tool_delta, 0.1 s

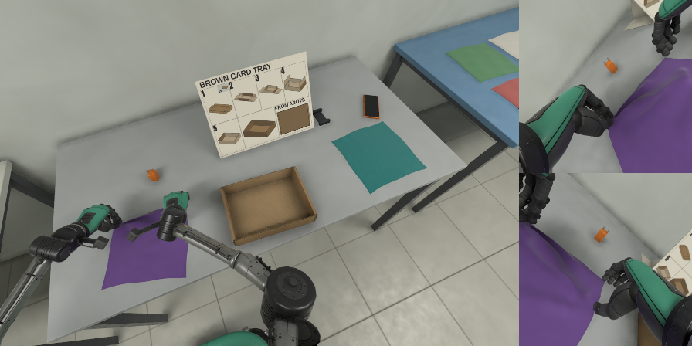R -303 758 305, -3 100 8, -36 -9 93, 47, tips 15 15 125, 21 76 126, 4 77 125, -12 77 122, -27 79 109. L -503 750 271, 0 99 13, -3 13 -99, 0, tips 15 -38 124, 21 -50 126, 5 -49 126, -13 -47 121, -28 -49 109. Base. Camera 1601, -3 86 51, 100 4 0

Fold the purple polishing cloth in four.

R501503504502500499495t500502500i501500500m500499500r500499500l500500500 L500500500t506458475i497525487m500514492r500501500l500499500 B500500500
